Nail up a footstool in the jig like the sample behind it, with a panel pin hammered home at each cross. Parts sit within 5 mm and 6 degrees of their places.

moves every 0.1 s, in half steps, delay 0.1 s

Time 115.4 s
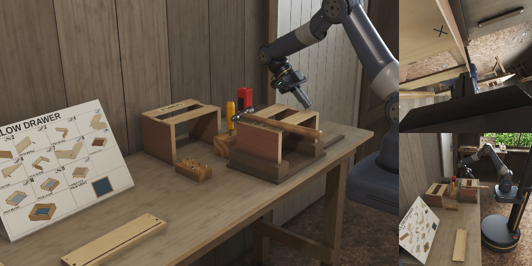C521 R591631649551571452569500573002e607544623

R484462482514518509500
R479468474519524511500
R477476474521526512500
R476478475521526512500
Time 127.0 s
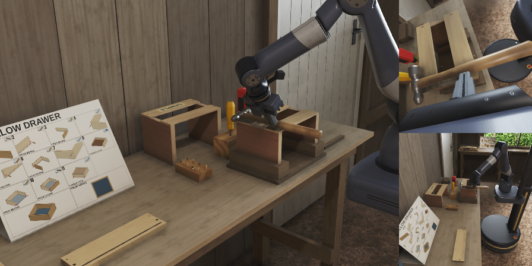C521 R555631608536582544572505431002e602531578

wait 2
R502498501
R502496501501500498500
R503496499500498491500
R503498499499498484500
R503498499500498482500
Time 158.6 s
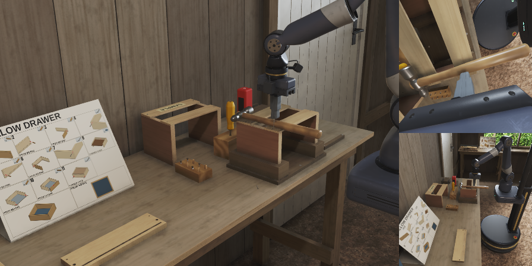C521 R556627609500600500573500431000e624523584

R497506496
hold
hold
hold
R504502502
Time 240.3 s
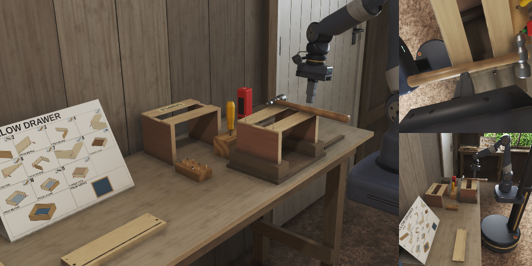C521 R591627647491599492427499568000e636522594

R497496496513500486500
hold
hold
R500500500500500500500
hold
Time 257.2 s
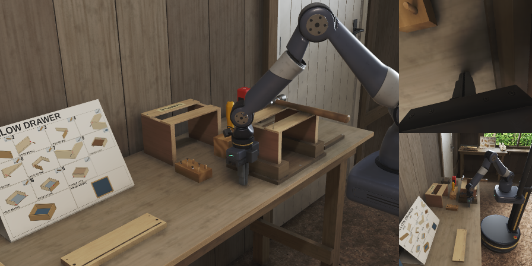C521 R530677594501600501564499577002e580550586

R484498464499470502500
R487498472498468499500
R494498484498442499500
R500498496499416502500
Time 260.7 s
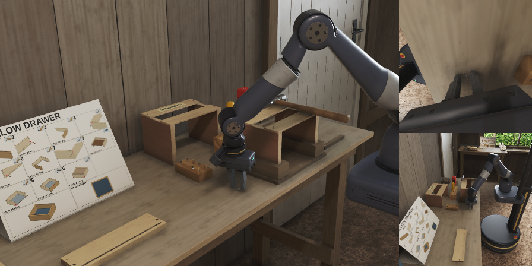C521 R526675587513597522412501547024e575554575

R503494504532500484500
R501492503532500484500
R501492503532500484500
R502492501533500482500
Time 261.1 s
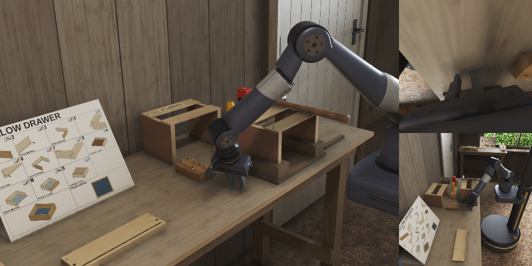C521 R526674587523588541412500547024e572559569

R504494502533500482500
R503494504532500484500
R503494504530500483500
R502494501531500481500
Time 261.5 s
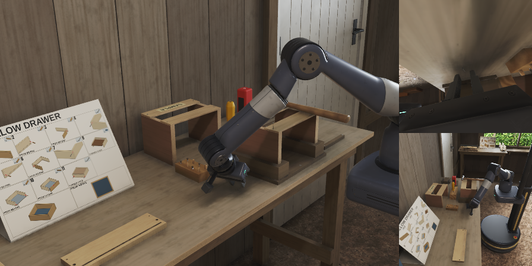C521 R526672587533572561412500548024e567569563

R502494501530500483500
R502496501518500491500
hold
hold
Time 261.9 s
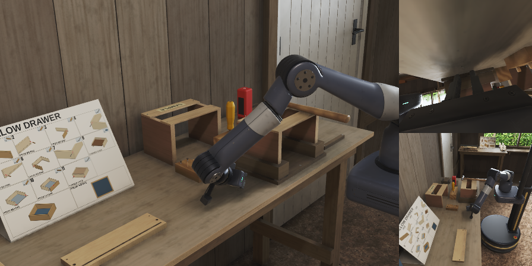C521 R526672587539557572412500548024e563579558

hold
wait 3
R504508500500498500491
R507516499500496500490
R505516498500496500500
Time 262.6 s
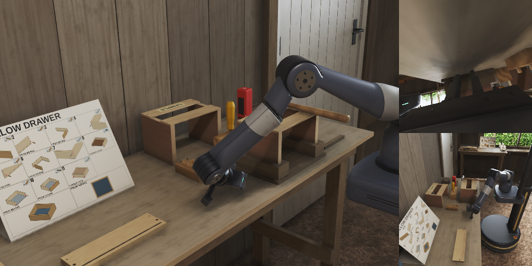C521 R527673587538557573411500546015e563580558

R503512499
hold
hold
hold
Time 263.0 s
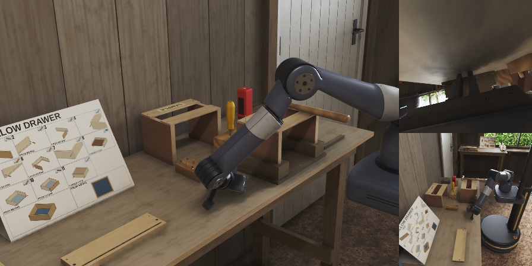C521 R527675587538557573411500546014e563581557

hold
hold
R502500501
R502502501
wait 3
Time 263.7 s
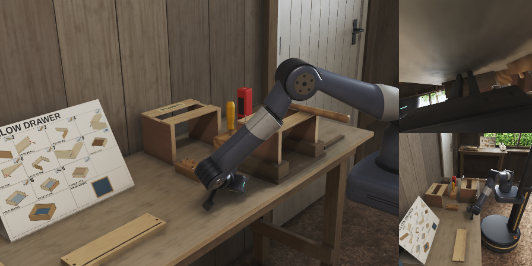C521 R527676587538557573411500546014e563581557

R502500501
R502502501
hold
hold
hold
R502500501
hold
hold
R502498501500500500486
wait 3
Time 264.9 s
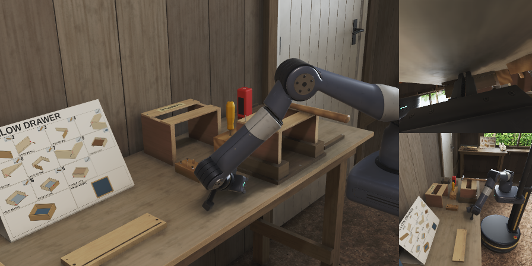C521 R527676587538557573411500546003e563581557

hold
hold
R502478501
R504456502499500502500
R510438511493502506500
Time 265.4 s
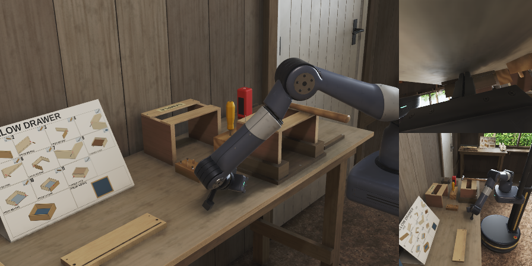C521 R527674587538557573411501546002e563580557

R518430526485504508500
R526422539479506512500
R530416543474506517500
R530414545472506518500
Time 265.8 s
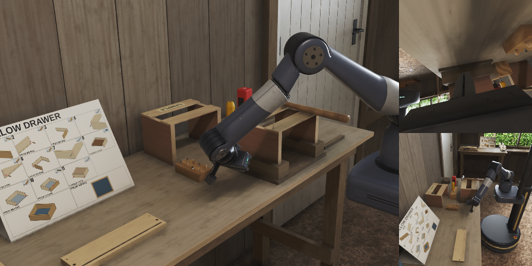C521 R530659592536566566412500548002e571562564

R530414545473508516500
R531414546473508516500
R531412546473508516500
R530412545474508517500
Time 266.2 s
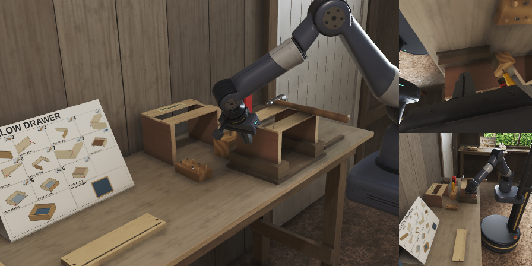C521 R536640602529583548415499553002e588541575

R531416546474506517500
R538428556472506518500
R542444566471508519500
R546468575473508520500
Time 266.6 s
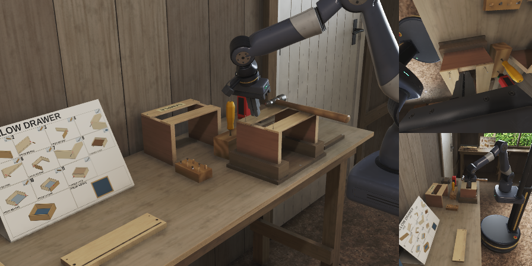C521 R543623613519594528418500557002e606529583

R550490581475508519500
R553498585475508519500
R553500585475506519500
R552500587477506520500
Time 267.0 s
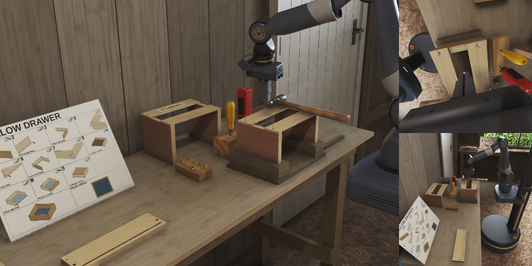C521 R553619631505600507422500562002e618525591

R552498587477506520500
R552498587476506522500
R552498587476508522500
R552498587477508520500
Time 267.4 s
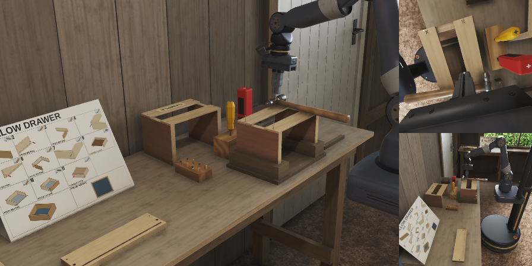C521 R564618650489599488425499566002e624526601

R547500582478506518500
R538516565483504516500
R526532543488504512500
R511540519
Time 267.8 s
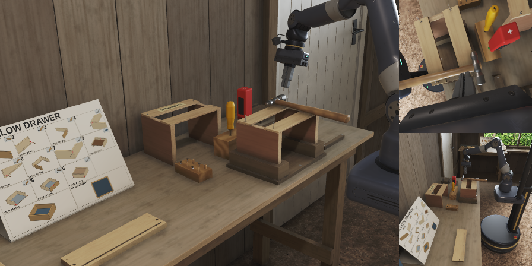C521 R574620668474593474428500569002e626531615

R503540504
R500526496
hold
hold
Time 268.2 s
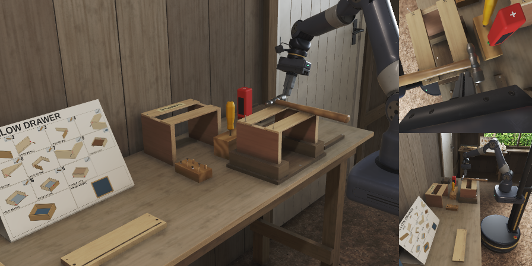C521 R575627670472592471429500570002e625534620

hold
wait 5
R497506496499498502500
R494512495498496504500
R493512492
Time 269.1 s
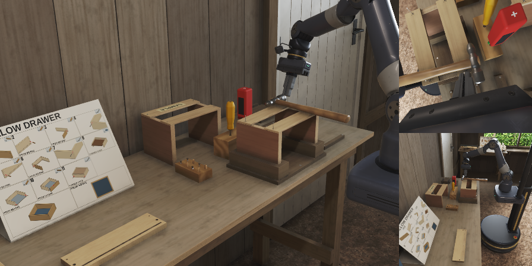C521 R574628670472592471428500570002e625534620

R494508493499498502500
hold
hold
hold
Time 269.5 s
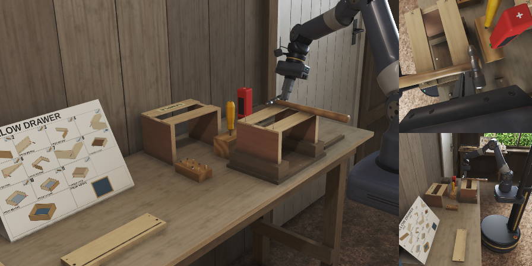C521 R573630669471591470427500568002e624535621

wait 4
R499500497
R498500495
R498500495
hold
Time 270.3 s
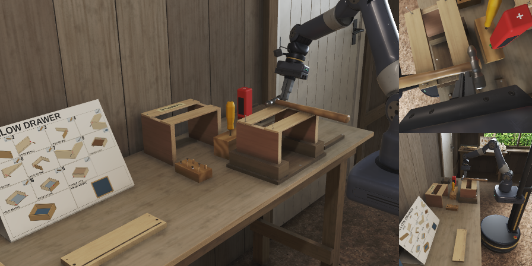C521 R573630669471591470427499568002e624535621

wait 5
R501500498
hold
hold
R499500497
hold
hold
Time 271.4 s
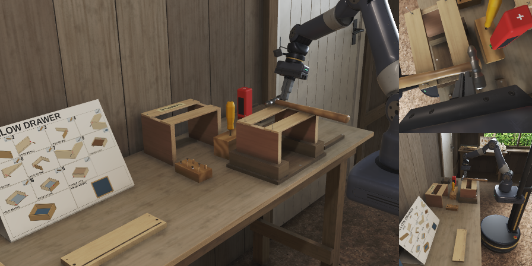C521 R572630668471591470427500568002e624535621

hold
hold
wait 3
R503498499497502501500
R503498499494514508500
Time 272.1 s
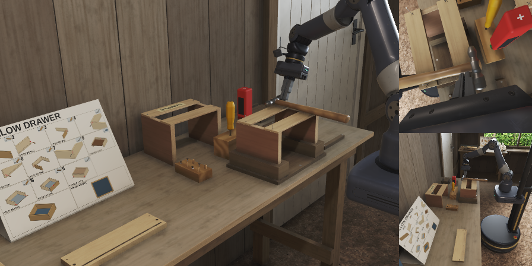C521 R572630668471591470427500568002e624535621

R503500499490524515500
R504500497489528519500
R503500499489528519500
R503498499494518513500
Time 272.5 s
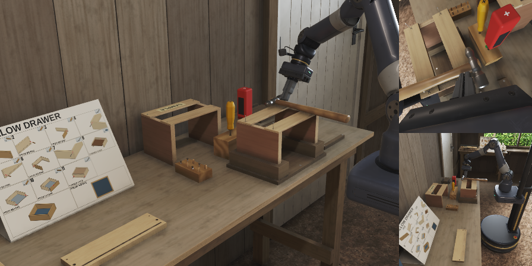C521 R573630668456584469440498580002e627534621

hold
hold
hold
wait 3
R501502498
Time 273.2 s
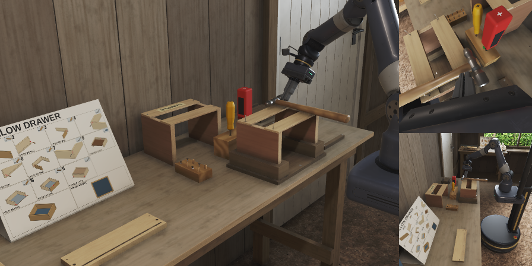C521 R573630668451582470445497583002e629534621

R501504498
hold
hold
hold
R502502501500500500510
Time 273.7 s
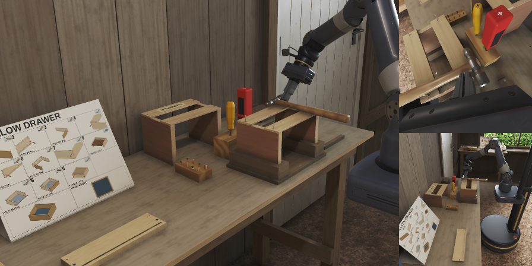C521 R573631668451582470445497583002e629534621

R502502501500500500507
hold
R501498498
hold
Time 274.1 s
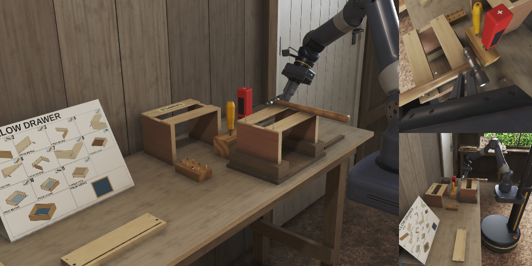C521 R573631668451582470445497583008e629534622

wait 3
R501494498
R501490498
R501486498
R500486500501498498504
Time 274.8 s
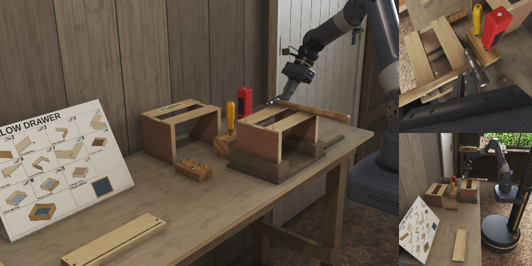C521 R573629668451582470445497583008e629533621

R499490497507494490500
R498494495514492480488
R496496494519490474500
R495496496521488475500
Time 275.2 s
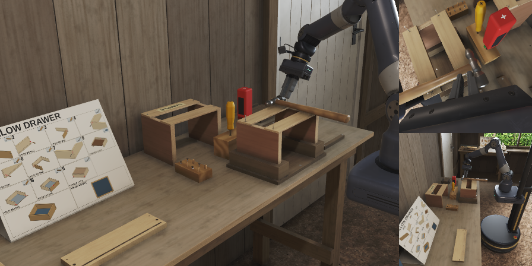C521 R572628668461589474441497580008e628532618

R495496496521488475500
R497496496521490475500
R497496496518490475500
R498496495518488475500
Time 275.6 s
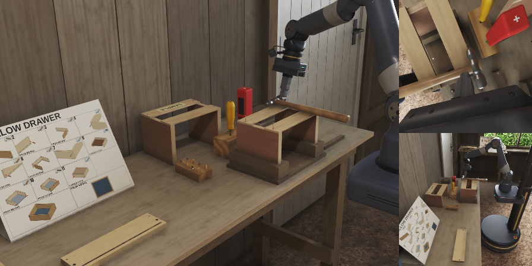C521 R571627667481597487434497575000e624530612

R496496494519488474500
R495494496518490475500
R498496499511494485500
hold
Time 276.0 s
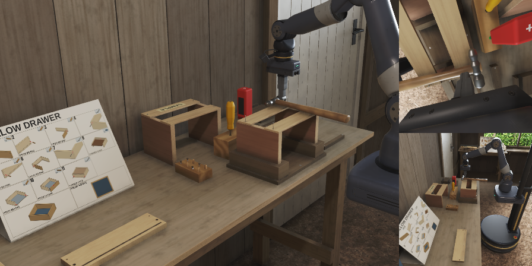C521 R570627666500600499427500569000e620530609

R503500499
hold
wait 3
R510502507
R515506514
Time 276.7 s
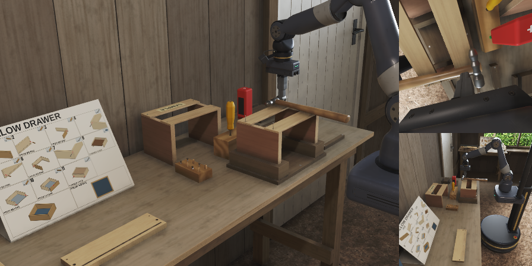C521 R570627666500600500427500568000e620530608

R513508510
R505506503
hold
hold
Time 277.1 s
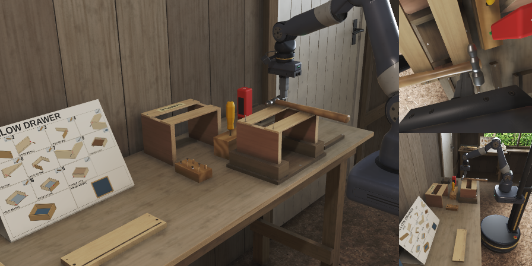C521 R572628668500600500427500568000e620530610

hold
R501502498
R501504498
R502504501
R502502501
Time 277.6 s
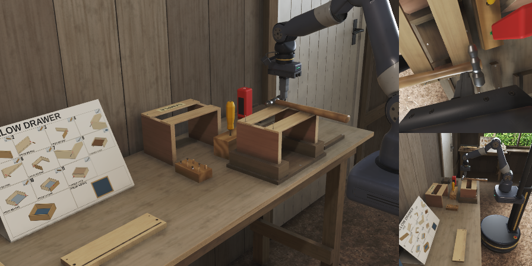C521 R572629668500600500427500569000e620530610

hold
R501502498
hold
hold
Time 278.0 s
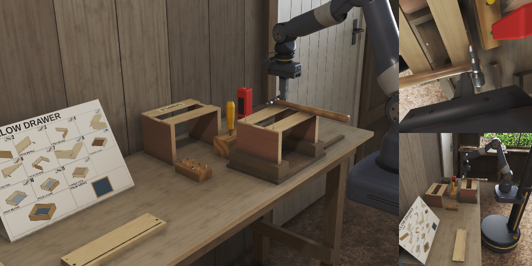C521 R572629668500600500427500569000e620531610

R504502502
R505502503
R507502503
R507504503
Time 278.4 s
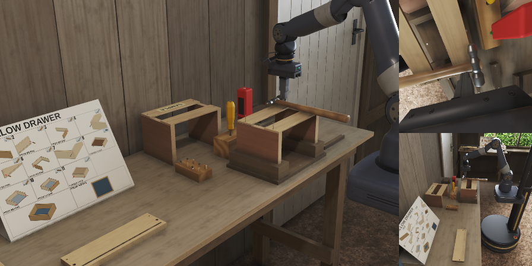C521 R573629668500600500427500569000e620531610

R507504503
R507504503
hold
hold
